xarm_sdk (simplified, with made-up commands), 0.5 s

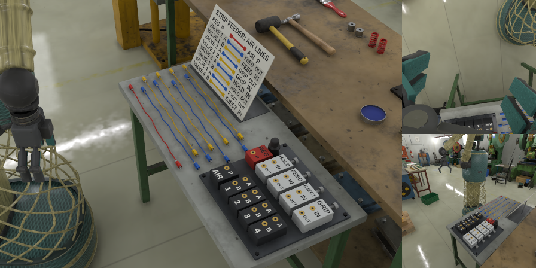R 373 -517 1132, 0 0 -100, 0 100 0, 112. Base. Camera 769 -1386 2052, 0 73 -69, 100 1 0
arm.set_servo_cartesian([373.2, -517.5, 1132.2, 179.9, -0.2, -180.0])
arm.set_gripper_position(849)
base.move(0.0, 0.0, 0.0)

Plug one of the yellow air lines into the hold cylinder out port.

arm.set_servo_cartesian([371.3, -516.6, 1133.0, 180.0, 0.0, -180.0])
base.move(86.5, 7.2, 9.8)
